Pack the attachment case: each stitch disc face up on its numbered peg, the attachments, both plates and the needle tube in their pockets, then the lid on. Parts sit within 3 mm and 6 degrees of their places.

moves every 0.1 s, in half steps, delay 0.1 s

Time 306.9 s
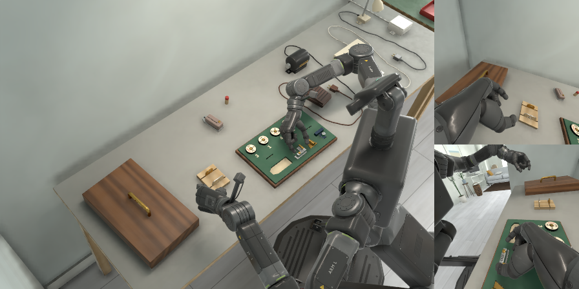C552 R587832509545570444421501438034t515513624i515580625m507543574r490540566l478539559e650795590 L505804441514571569598500480024t516480624i515426625m506457574r490460566l478461560e564783336

R430490544505538504500t500484500i500516500e505484504
R428496544505540504500t500483500i500516500
R426498546505540504500t500488499i500512499
R428498544506540502500t500494499
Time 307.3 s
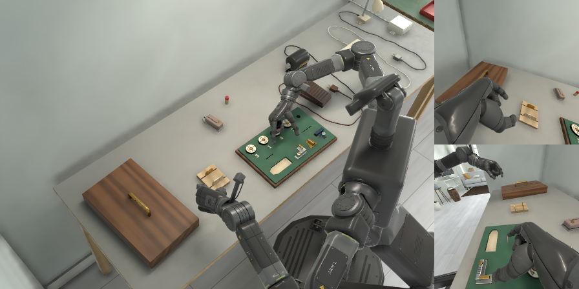C552 R572830517528573437408501461063t515494625i515600625m507543574r490540566l478539559e651792590 L505805441514571569598500480024t516480624i515426625m506457574r490460566l478461560e564783336

R428498544506540502500
R428498544506540502500
R428498544506540502500
R428498544506540502500e477488499
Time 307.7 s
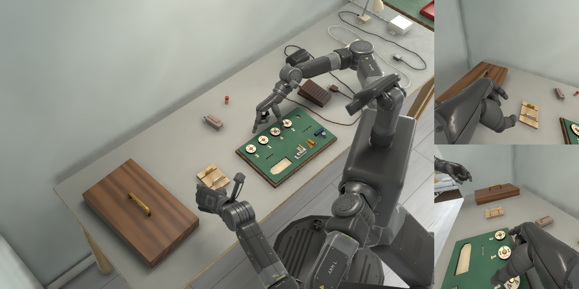C552 R556830527509575435401501488068t515490624i515604624m507543574r490540566l478539559e649791590 L505804441514571569598500480024t516480624i515426625m506457574r490460566l478461560e564783336

R428498544506540502500
R429496543507540501500
R429498543506540499500
R427498541506540499500
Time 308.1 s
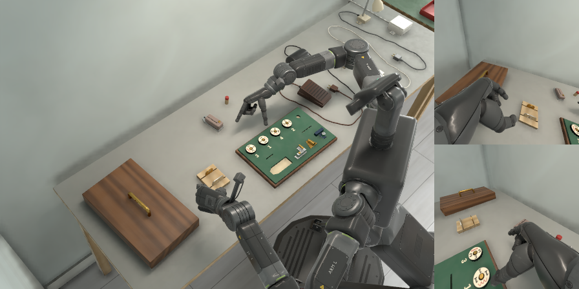C552 R540830536491578438401501516068t515490624i515604624m507543574r490540566l478539559e643789590 L505805441514571569598500480024t516480624i515426625m506457574r490460566l478461560e564783336

R426498543506540499500
R426498543506540499500
R429498540506540499500e448498488
R434498536506536499500
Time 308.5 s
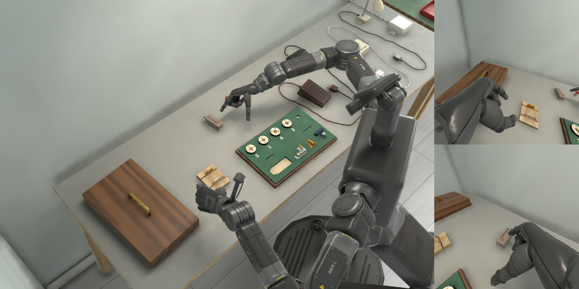C552 R524830545475580445409501542068t515490624i515604624m507543574r490540566l478539559e634790589 L504805441514571569598500480024t516480624i515426625m506457574r490460566l478461560e564783336

R442500533507532498500
R454506527504526498500
R469512519503520500500
R484518510503512500500
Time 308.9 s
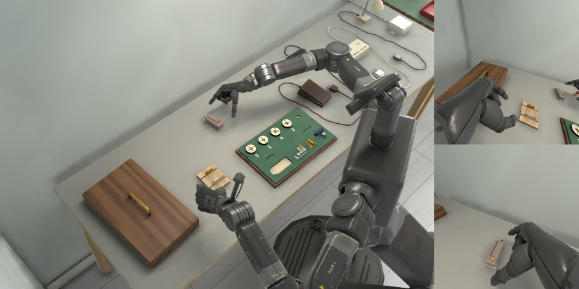C552 R512831552465582454420500560068t515490624i515604624m507543574r490540566l478539559e625790586 L504805441514571569598500480024t516480624i515426625m506457574r490460566l478461560e564783336

R495516503
hold
hold
R503498500
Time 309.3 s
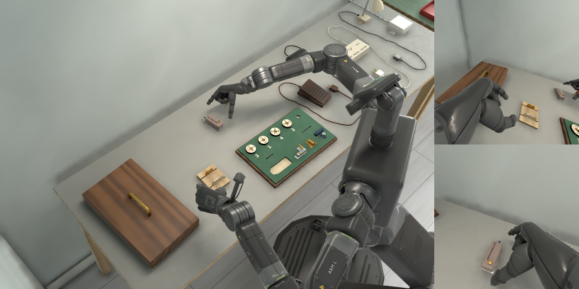C552 R511834553464582456422500563068t515490624i515604624m507543574r490540566l478539559e622792585 L505805441514571569598500480024t516480624i515426625m506457574r490460566l478461560e564783336

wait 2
R496504492
R491510482
R486518473
R484524472
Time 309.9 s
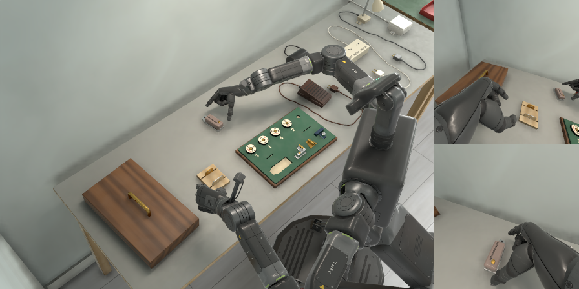C552 R509835550464582456422500563068t515490624i515604624m507543574r490540566l478539559e621793584 L505805441514571569598500480024t516480624i515426625m506457574r490460566l478461560e564783336

R486530473497500500500
R490532481t500503501i500497501e483514489
R496526489t500505501
R500518497t500512503i500490503m500500498r500500498l501500499
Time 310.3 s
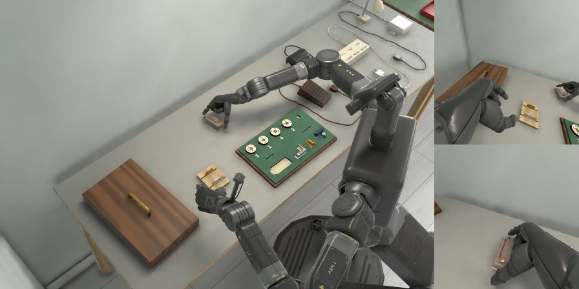C552 R506842545464582455422500563066t515492624i515602625m507543574r490540566l478539559e617796582 L504805441514571569598500480024t516480624i515426625m506457574r490460566l478461560e564783336

Rt500501500i500498500m500501500r499500500l501500500
Rt500506501i500493501m500500499r500500499l500500499 L503498500
R503498500t500511501i500489502m500500497r500500497l500500498
Rt500515501i500485502
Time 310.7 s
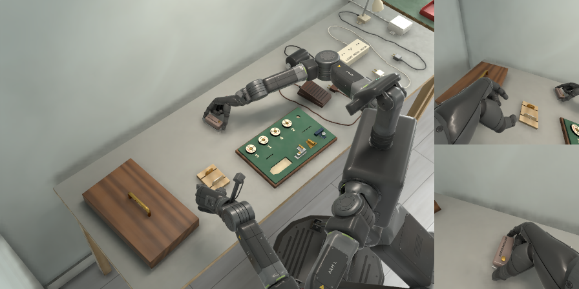C552 R506844545464582455422500563057t515498626i515596626m507544573r490540565l479539559e616797581 L505805441514571569598500480024t516480624i515426625m506457574r490460566l478461560e564783336

Rt501518500i501482501m500500497r500500497l501501497
Rt501517500i501482501m500500497r500500497
Rt501518500i501484500m500500497l501501498
Rt501518500i501484500m500500497r500500497l500500498
